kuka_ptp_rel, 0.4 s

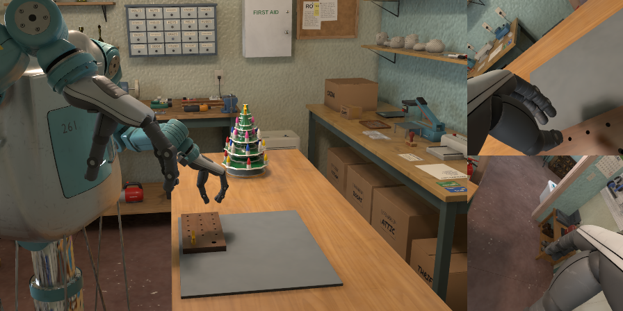R joints 48 67 -16 119 68 -96 33, 428 -369 414, 0 0 -100, 100 0 0, 96, tips 15 -12 123, 21 106 124, 4 106 125. L joints -16 37 -14 134 -5 -92 69, 308 325 112, 0 0 -100, -78 -63 0, 19, tips 15 -30 124, 24 -64 126, 6 -64 125. Torso joints 509. Base. Camera 736 -936 619, -27 92 -28, 96 27 -2

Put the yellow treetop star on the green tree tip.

R: PTP_REL {A1 0.16, A2 -0.08, A3 -0.07, A4 0.18, A5 -0.04, A6 -0.19, A7 0.18}
L: PTP_REL {A1 0.44, A2 -1.27, A3 -4.12, A4 0.51, A5 -2.58, A6 0.84, A7 -1.34}
SET_base({forward 0.1, left -0.3, turn_left 0.00})
